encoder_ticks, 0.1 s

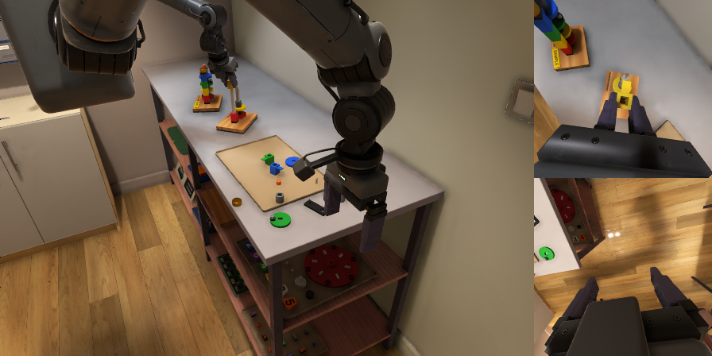R joints -14 124 -18 115 -46 17 120, 346 -524 259, 0 0 -100, 0 -100 0, 94. L joints 93 61 -114 114 -74 -38 7, 478 408 190, 37 37 -85, 70 -71 0, 23. Torso joints 727. Base. Camera 26 -896 686, 34 75 -57, 90 -43 -3
1888,3461,1846,3353,1521,2244,3419,94,3109,2739,748,3339,1210,1614,2131,23,727,0,0,2048

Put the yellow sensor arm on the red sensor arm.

1888,3461,1846,3353,1521,2244,3418,94,3102,2737,747,3334,1219,1611,2126,0,727,0,0,2048
